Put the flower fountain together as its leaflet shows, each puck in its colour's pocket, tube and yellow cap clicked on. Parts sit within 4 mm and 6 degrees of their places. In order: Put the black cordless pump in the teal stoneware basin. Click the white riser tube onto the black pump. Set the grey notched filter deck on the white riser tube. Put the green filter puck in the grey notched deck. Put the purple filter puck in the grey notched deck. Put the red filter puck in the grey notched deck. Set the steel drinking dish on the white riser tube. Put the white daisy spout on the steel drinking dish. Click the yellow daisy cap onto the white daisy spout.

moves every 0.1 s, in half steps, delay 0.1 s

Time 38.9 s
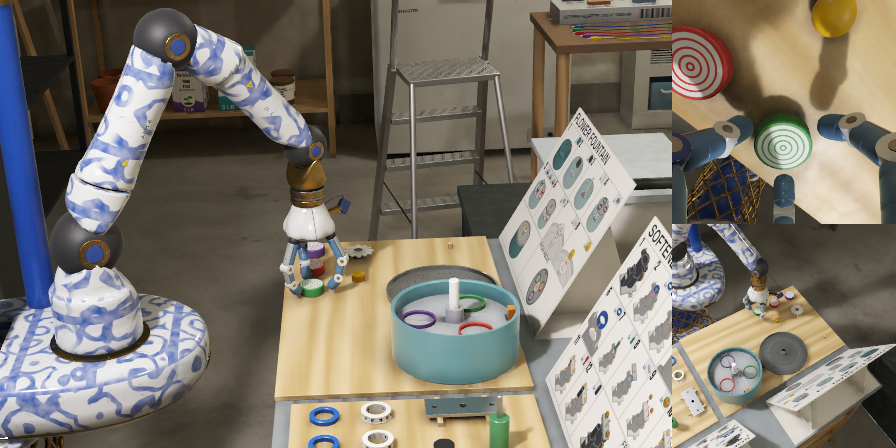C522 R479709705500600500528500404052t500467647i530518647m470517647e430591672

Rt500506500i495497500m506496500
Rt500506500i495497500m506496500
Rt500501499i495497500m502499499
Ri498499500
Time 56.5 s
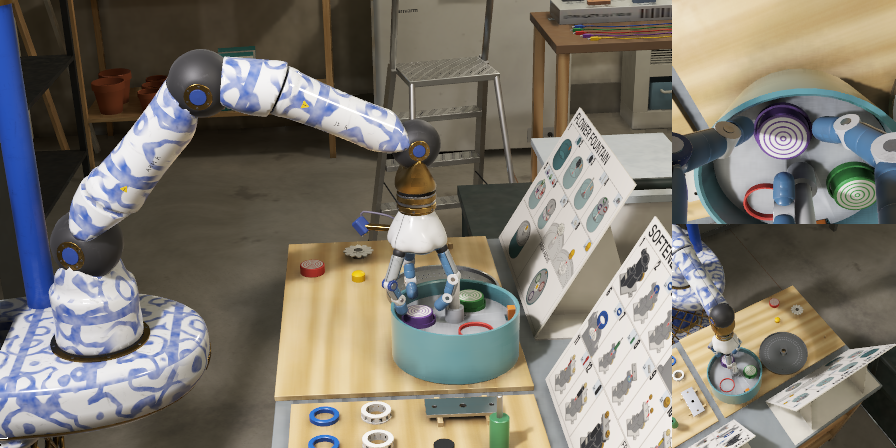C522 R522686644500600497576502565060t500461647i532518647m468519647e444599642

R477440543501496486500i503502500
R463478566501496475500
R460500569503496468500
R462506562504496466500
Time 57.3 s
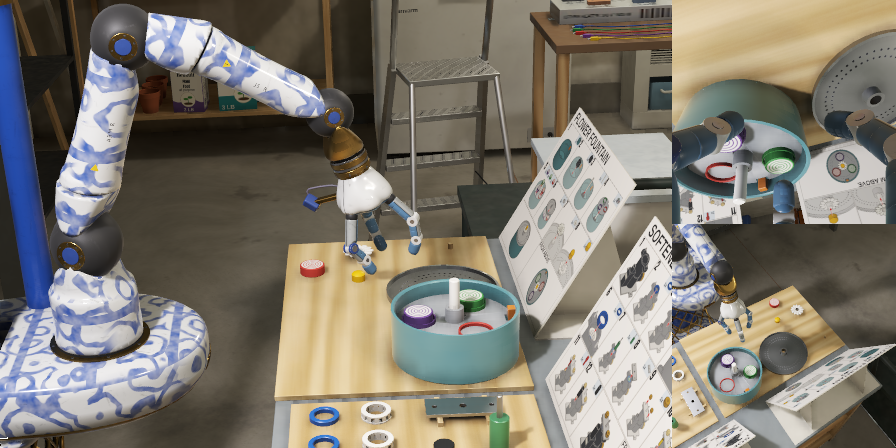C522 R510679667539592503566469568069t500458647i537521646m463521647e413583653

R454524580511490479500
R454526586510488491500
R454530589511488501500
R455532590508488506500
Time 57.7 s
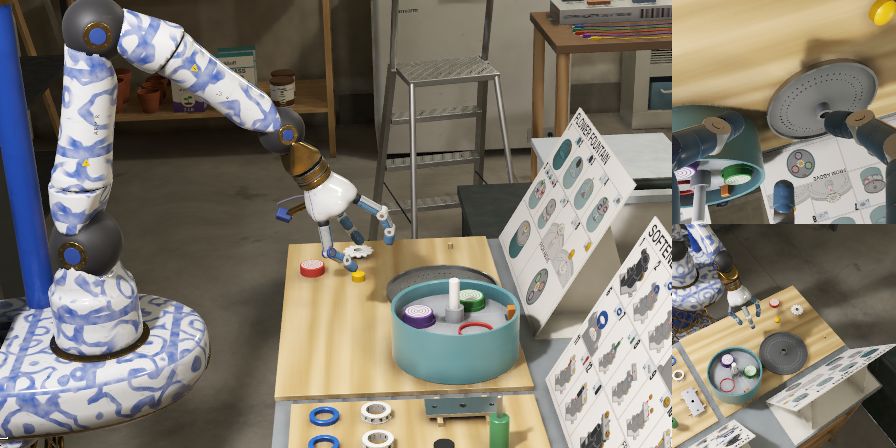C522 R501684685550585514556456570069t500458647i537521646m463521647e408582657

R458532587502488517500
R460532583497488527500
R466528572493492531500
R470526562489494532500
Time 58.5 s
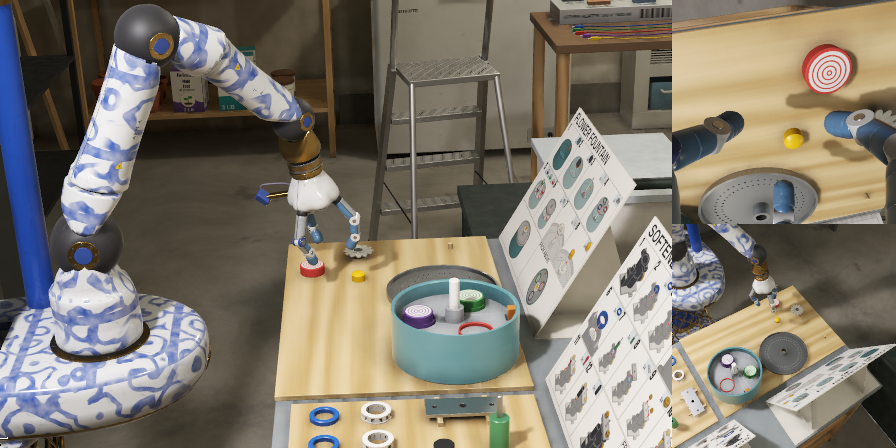C522 R485697716513599508559486579069t500458647i537521646m463521647e431590666

R472534555488496519500
R480528540492498510500
R488514522
hold
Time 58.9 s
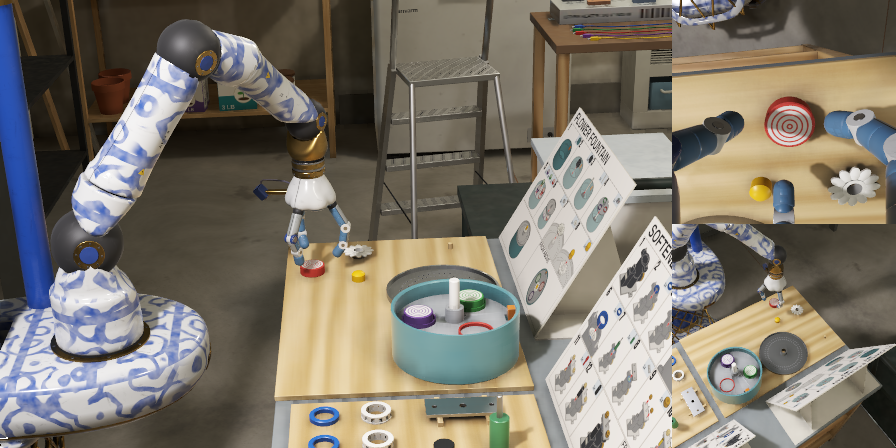C522 R479703727500600499558501581069t500458647i537521646m463521647e439596672

hold
hold
R500510500t500503500i498499500m503498500
R500520500t500505500i496498500m505497500
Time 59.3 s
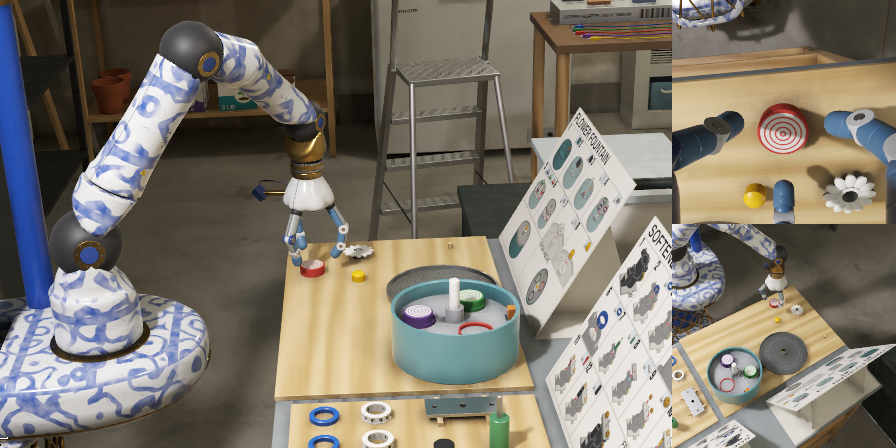C522 R479704727501600500558500581069t500458647i537521646m463521647e440597672

R500522500t500505500
R500520500t500506500i496498500m505497500
R499514499t500506500i496497500m505497500
R500508500t500506500i496497500m505497500
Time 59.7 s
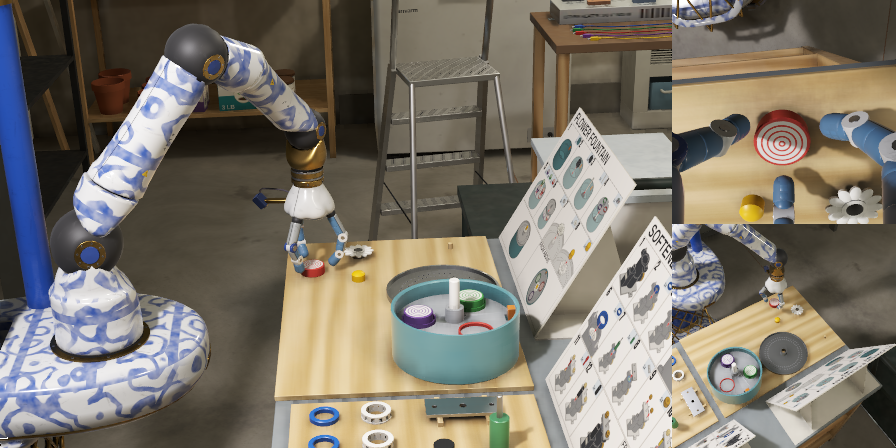C522 R479708727500600500558500581057t500465647i533519647m469518647e441598674

R500504500t500506500i496498500m505497500
Rt500506500i496498500m505497500
Rt500506500i496498500m505497500
Rt500506500i496498500m505497500
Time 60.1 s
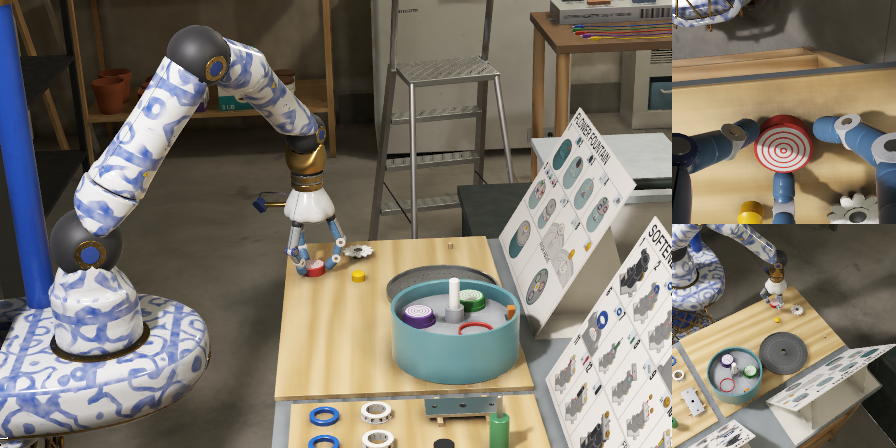C522 R479709727501600500558500581044t500472647i528516646m474515647e442598674

Rt500500499i496498500m501499499
Rt500499499i496498500
Rt500506498i496497498m507495497
Rt500512497i492495497m513493496
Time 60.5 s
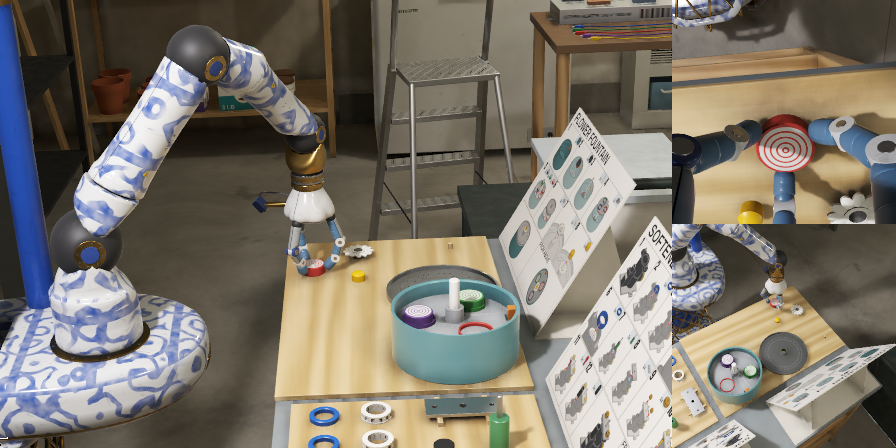C522 R479709727501600500558500581042t500472647i525514647m474515647e442598674

Rt500514496i488493495m517491494
Rt500510497i491495497m512492496
hold
hold
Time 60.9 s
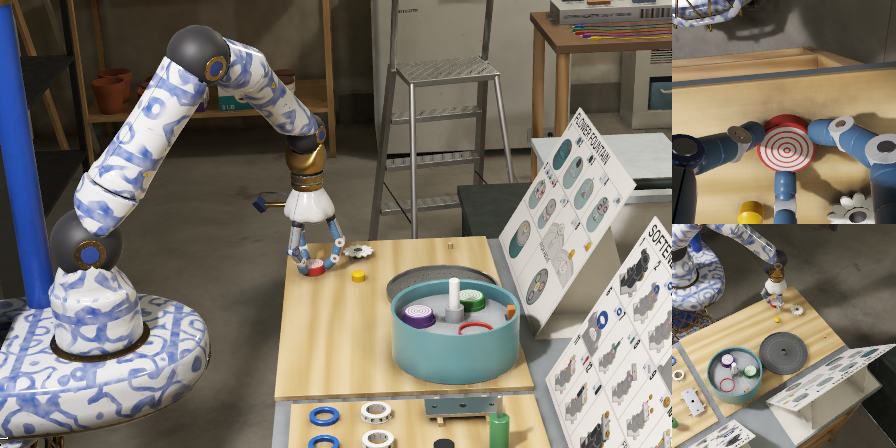C522 R479709727501600500558500581039t500475647i525514646m476515647e442598674

R506478492i491494496
R512454481501498501500
R527444459501494501500
R544442438500492500500
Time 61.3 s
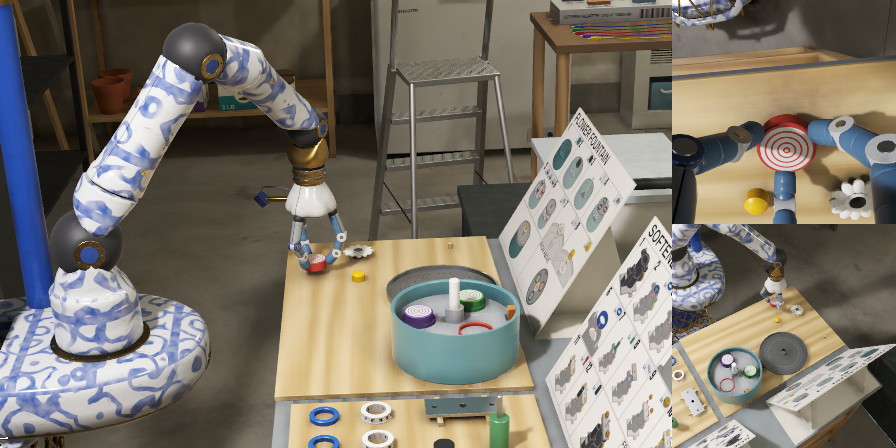C522 R481703724500600500557500582039t500474647i525514646m476515647e439595669

R551446426500492500500t500511496i488494496m513490494
R553450422500490500500t500512495i487493495m514490493
R554456420499488501500t500513495i486492495m515489493
R556458419497488500500
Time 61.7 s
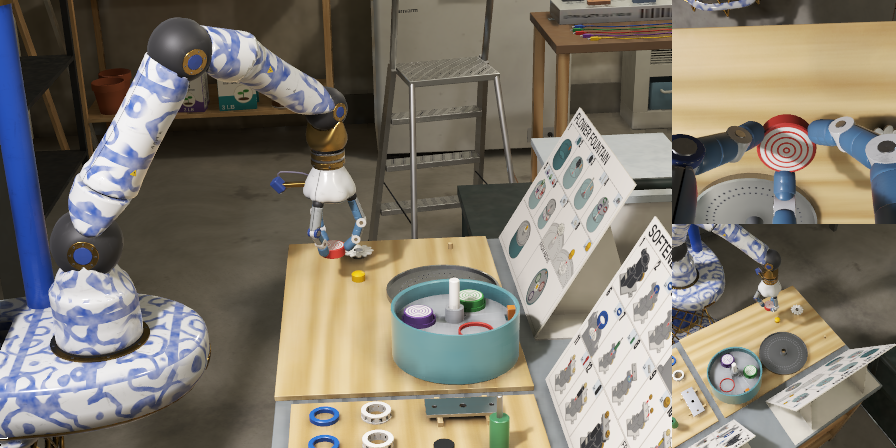C522 R493690706500600501550500586038t500475647i525514646m476514647e436592660

R556462419499488499500
R557464418500488500500
R559466416500488500500
R559468416499486499500
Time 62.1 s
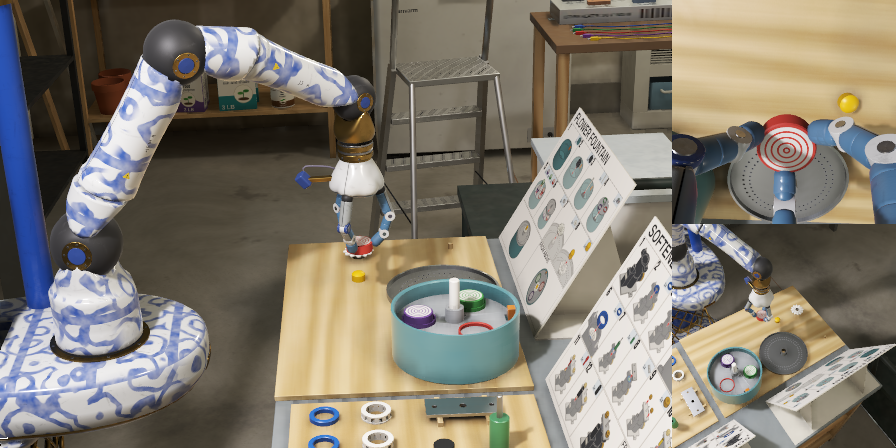C522 R504683690500600501543500590038t500475647i525514646m476514647e437593653

R558468415499486499500
R558472415499486499500
R558476415499486499500
R558478415499488499500
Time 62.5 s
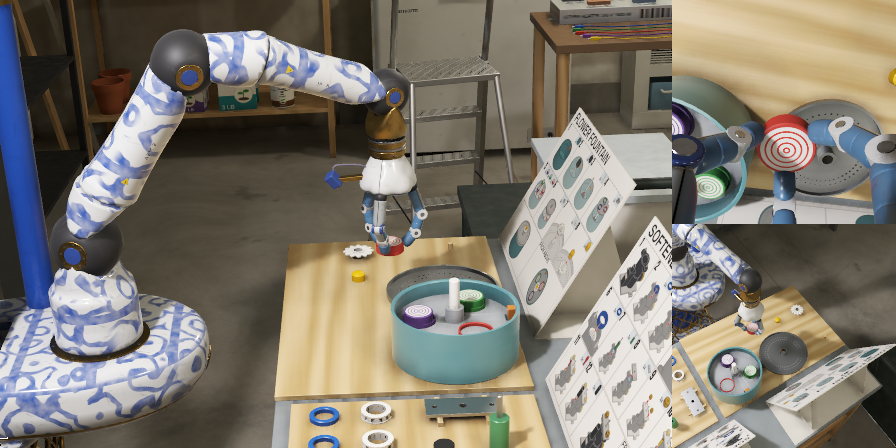C522 R516677672501600500533500594038t500475647i525514646m476514647e442596647

R560482415500488500500
R561484412500488500500
R561490412499488499500
R559496413499490499500
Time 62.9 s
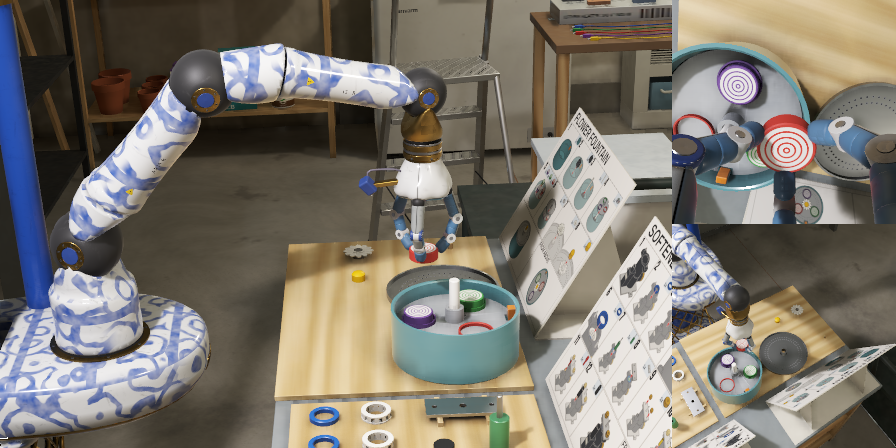C522 R529673653500600500524500597038t500475647i525514646m476514647e450604640

R559508413499492499500
R557518418499492499500
R544524435499494499500
R529526460
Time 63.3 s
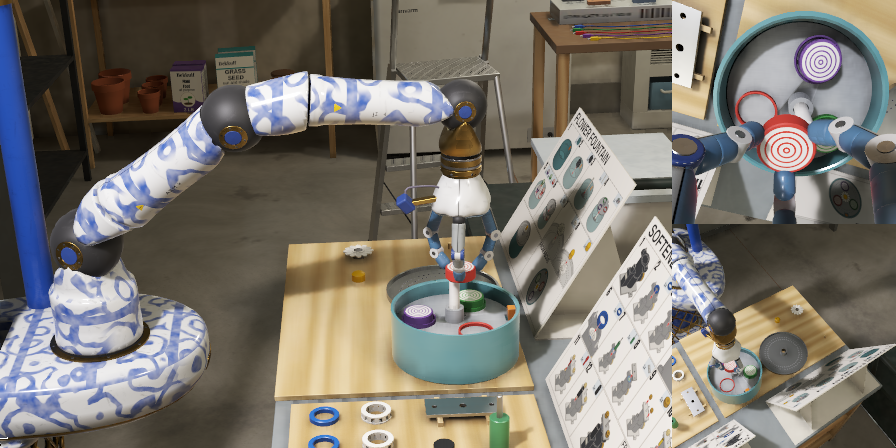C522 R541675635500600500518500598038t500475647i525514646m476514647e461617635

R514516482
Rt500510496i489493495m513491494
Rt500509497i491494496m511492496
R500498500499498499500
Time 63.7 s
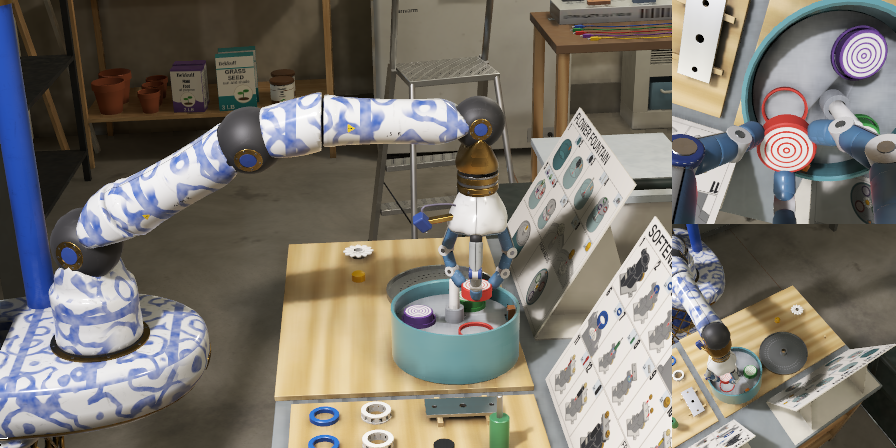C522 R543678631500600500517500599038t500475647i525514646m476514647e462620635

hold
hold
R499512501
R497528500
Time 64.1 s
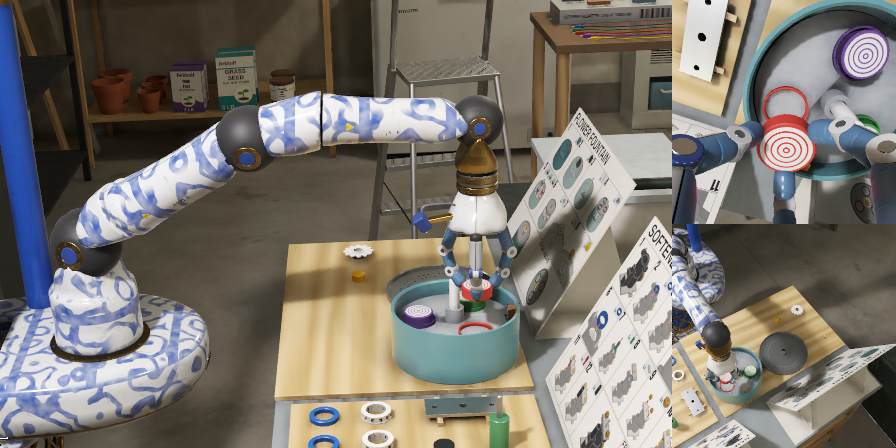C522 R544678631501600499516501599039t500474647i525514646m476514647e462619635

R499540499
R499544499e498504486
R499542501e498504486
R499534499e499504490
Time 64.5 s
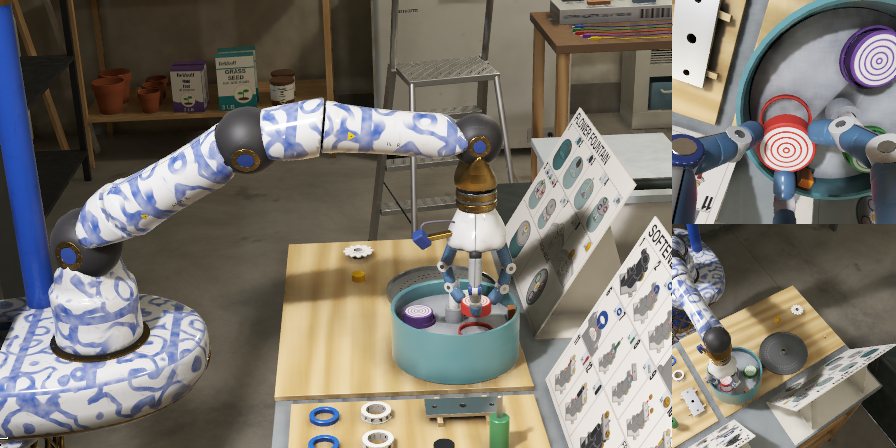C522 R543687631501600499516501599039t500474647i525514646m476514647e462620632

R500524500e499504496
R500518500
R500512500
R500510500
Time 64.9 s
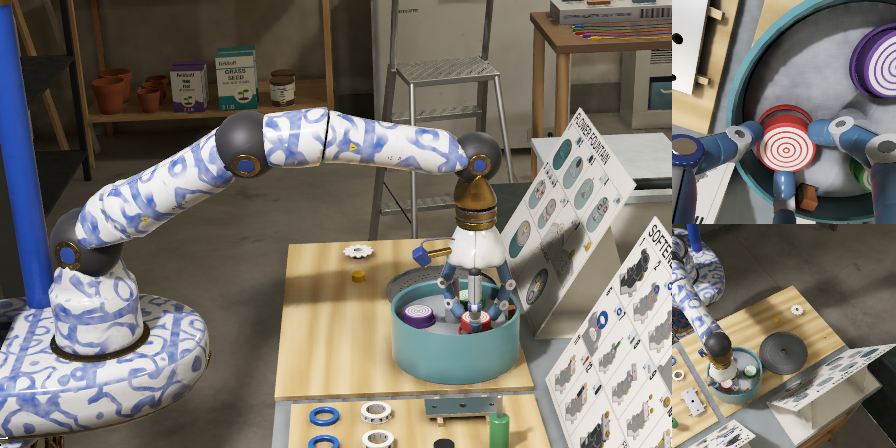C522 R543692631501600499516501599039t500474647i525514646m476514647e462621632

R500508500
R500506500
R500504500
hold
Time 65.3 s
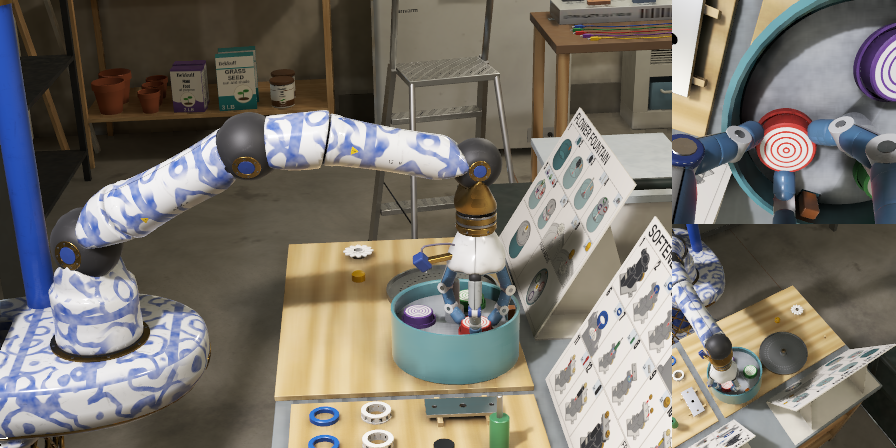C522 R543693631501600499516501599039t500474647i525514646m476514647e462621631

hold
hold
Rt500505499i495497499m506496498
Rt500501500i499500500m501500500
R500498500t500499500i501500500m499500500
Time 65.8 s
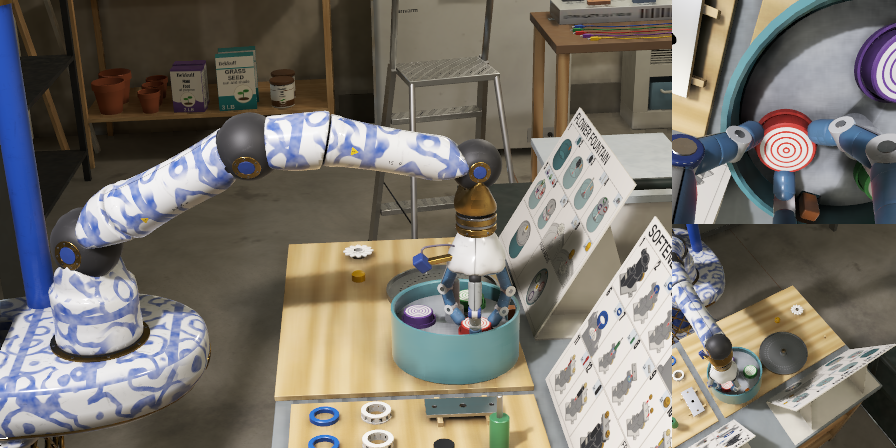C522 R543694631501600499516501599040t500474647i525515647m476515647e462621631

Rt500498500i501501500m499501500
Rt500498500i502501500m498501500
Rt500497500i502501500m498501500
Rt500497499i502501499m497501499
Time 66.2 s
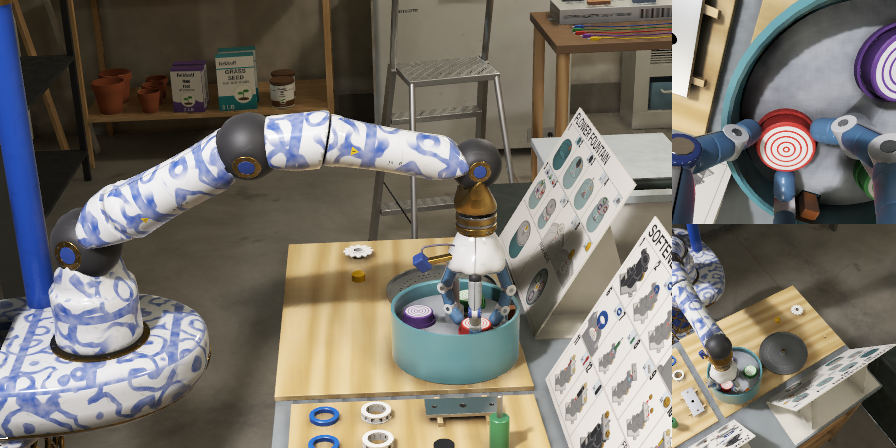C522 R543693631501600499516501599045t500471647i527516647m474516648e462621631

Rt500497499i501501500m498501499
Ri499500500m499500499
hold
Ri499499500
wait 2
R499474499t500497500i502501500m498501500
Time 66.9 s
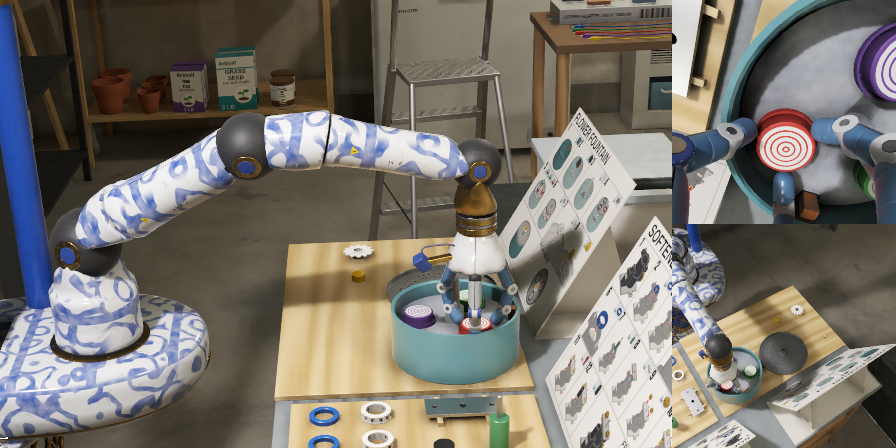C522 R543693631501600499516501599048t500469646i527516646m472516647e462621631

R500444500t500496500
R498418507500500497500t500498500m499501500
R498406515500500492500
R495428542498500474500
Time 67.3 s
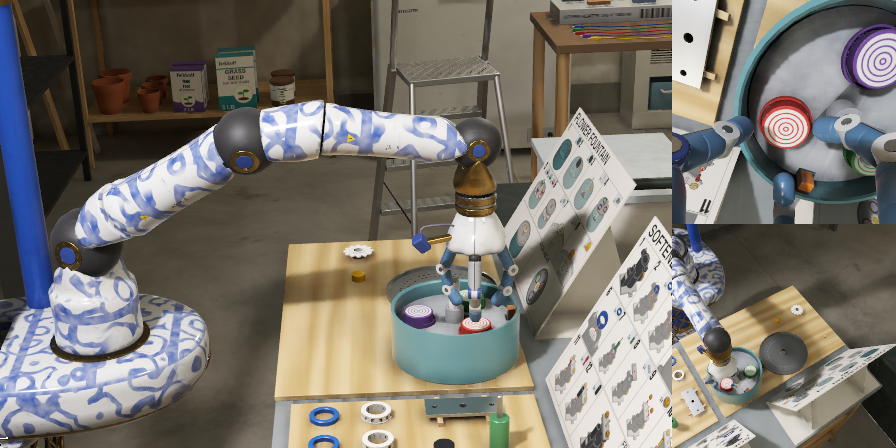C522 R543680632503600499516500599052t500465646i529517646m471517647e460616634

R490464569498500459500
R484492580498500450500
R484508580502500446500
R485520584507500448500
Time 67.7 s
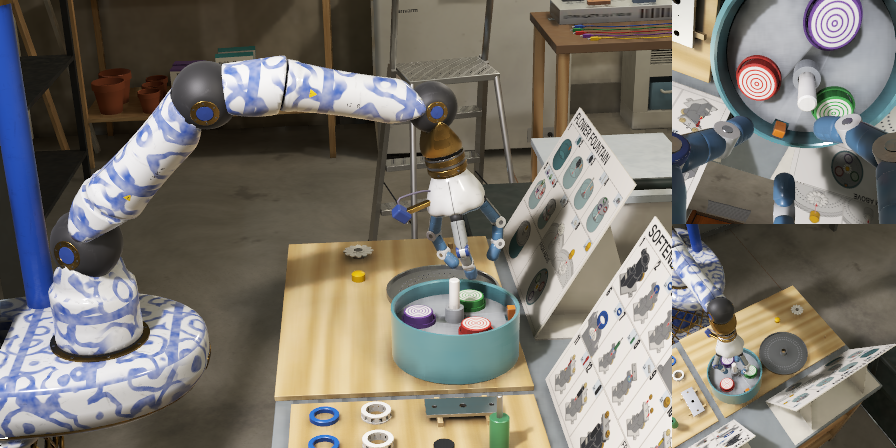C522 R542674646533594497516497599052t500466646i529517646m471517647e441597638

R485528590509498457500
R486534597511498474500
R487540601513496493500
R490546601509496513500
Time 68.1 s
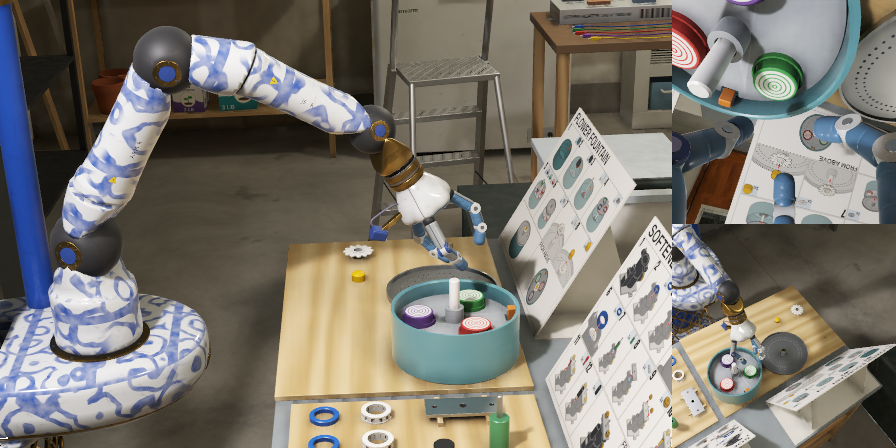C522 R540680666556583503513487598052t500466646i529517646m471517647e436592647

R493548596506498527500
R499546588501498543500
R499544576496498555500
R500548571492498559500
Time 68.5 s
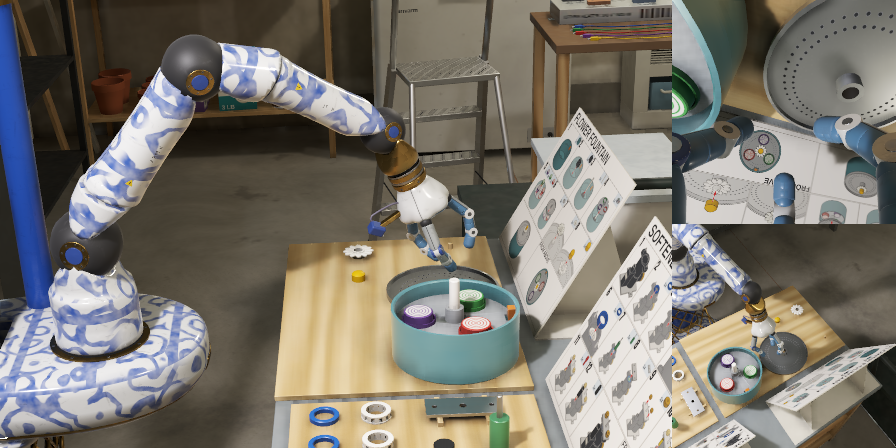C522 R539690685534594506515488598052t500466646i529517646m471517647e451603652

R498552569489500553500
R496552552490500536500
R496544531495500518500
R498524513498500507500
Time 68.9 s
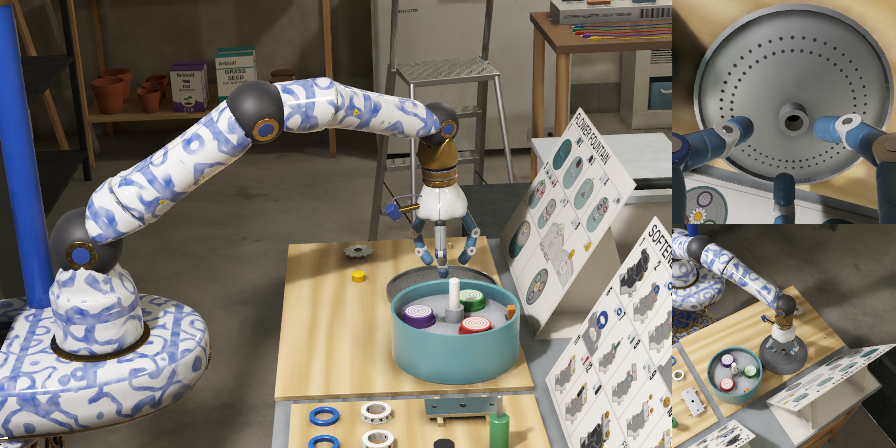C522 R537701698502600500517499599052t500466646i529517646m471517647e466622663

R500508503
hold
hold
R500510500t500502500i498499500m502498500
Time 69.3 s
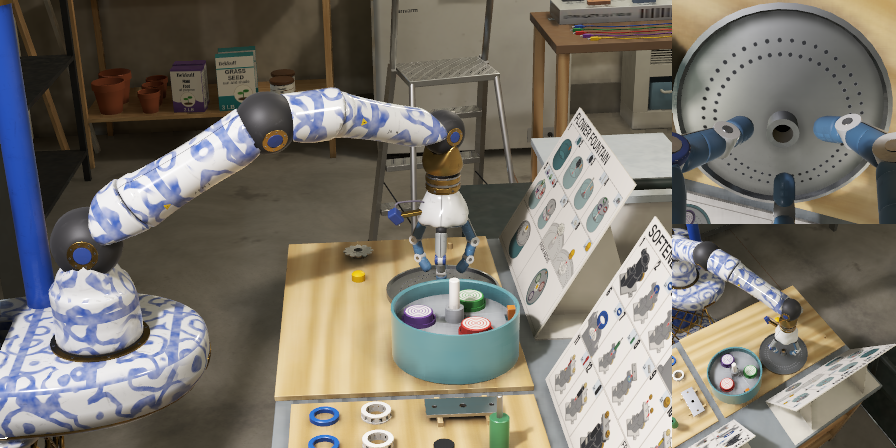C522 R537703699500600500517500599052t500466646i529517646m471517647e466623663

R500522500t500505500i496498500m504497500
R499526499
R499524499t500505500i496498500m504498500
R497516500t500504500i496498500m504498500
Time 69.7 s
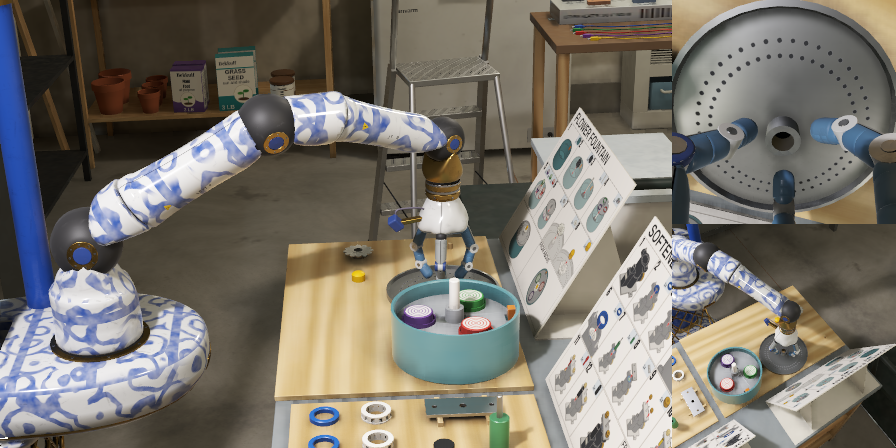C522 R537707699500600500517500599044t500470646i526515646m474515647e467624663

R499510501t500504500i496498500m504498500
Rt500504500i496498500m504498500
Rt500504500i496498500m504498500
Rt500504500i496498500m504498500
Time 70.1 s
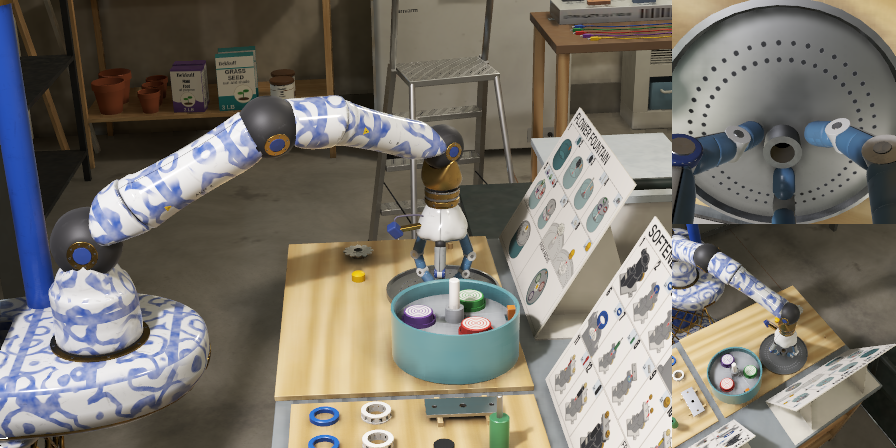C522 R537709699500600500517500599034t500475646i522513646m479512647e467624663

Rt500504500i496498500m504497500
Rt500504500i496497500m504497500
Rt500499500i496497500m502499500
R500500500t500501500i500499500
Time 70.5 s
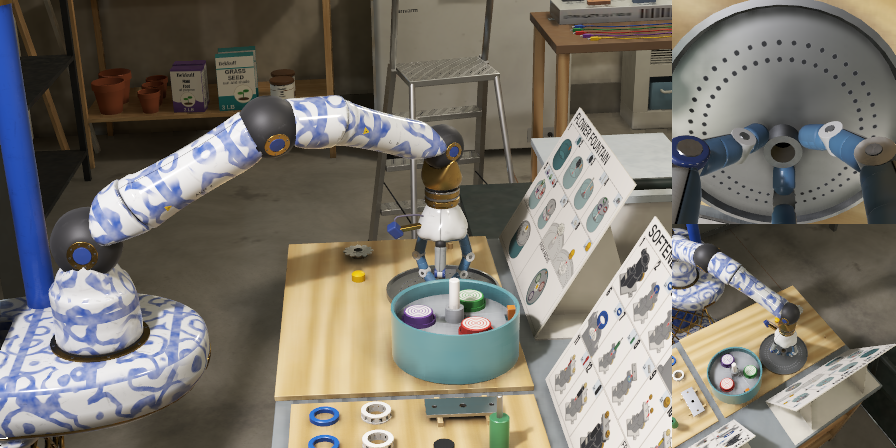C522 R537709699500600500517500599026t500478647i517510647m482511647e467624663

Rt500507497i493496496m509495496
Rt500513495i487493493m515491492
Rt500513495i486492493m515491492
R500494500
R500474500t500511495
R500448497
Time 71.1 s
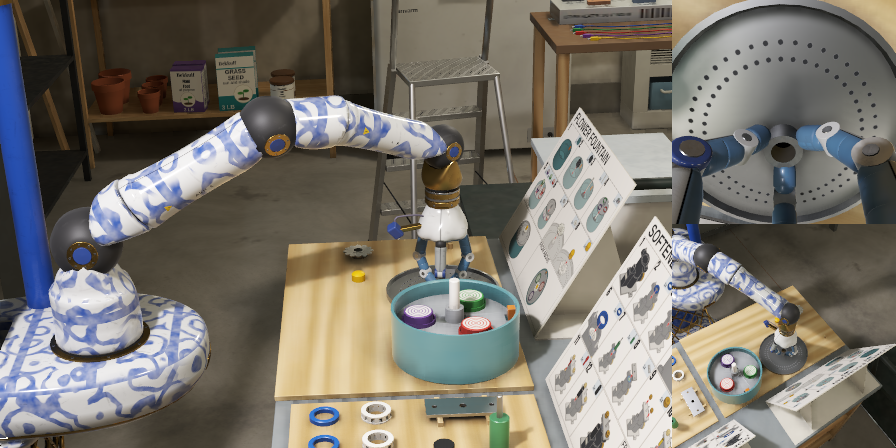C522 R537708699500600500517500599023t500480646i516510646m483510646e467624663

R499420493
R501398486t500512495i486492493m515490492
R501394475t500513494i484491491m517489490
R502398460t500515493i482490490m519488489
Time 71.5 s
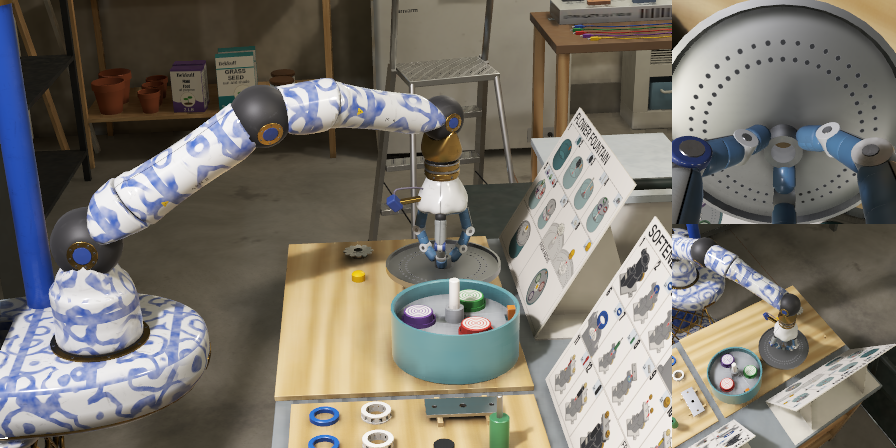C522 R537690697500600500517500599023t500480646i516510646m483510646e463617662

R500412441t500516492i481489489m520488488
R499428422i482489489
R498452407
R500470397e485484446
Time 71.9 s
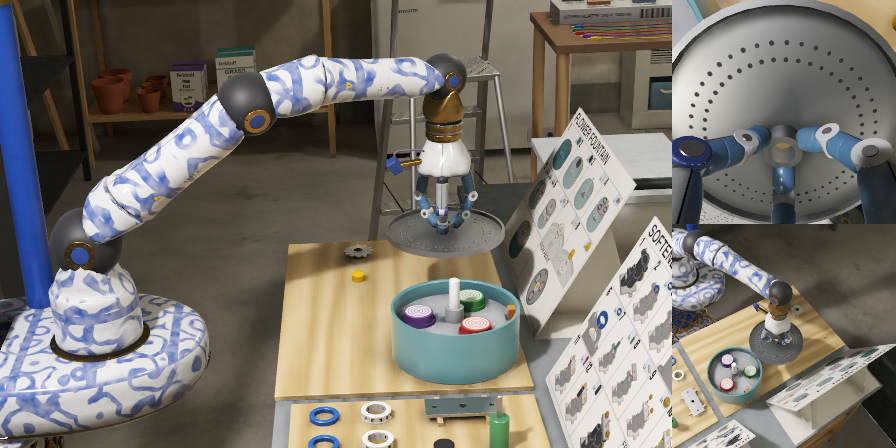C522 R537673683500600500517500599022t500480646i516510646m483510646e459612655

R499490392
R499500390
R499508392
R499510395
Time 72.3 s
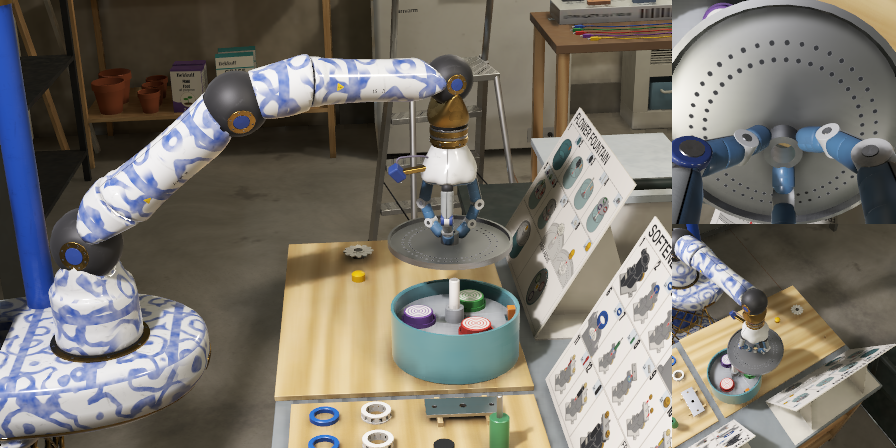C522 R537671660500600500517500599022t500480646i516510646m483509646e456610643

R499508416
R498502442
R498500472499500499500
hold
